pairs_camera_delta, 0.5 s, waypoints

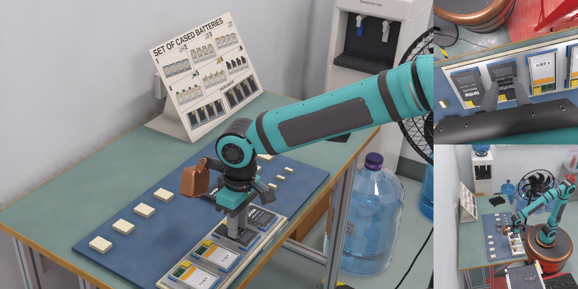R 47 187 1229, 0 85 53, -57 43 -70, 30. Camera 863, 0 -85 -53

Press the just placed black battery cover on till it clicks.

position x=+0 y=+12 z=+8 rotation rx=+0.0 ry=+0.1 rz=-0.1
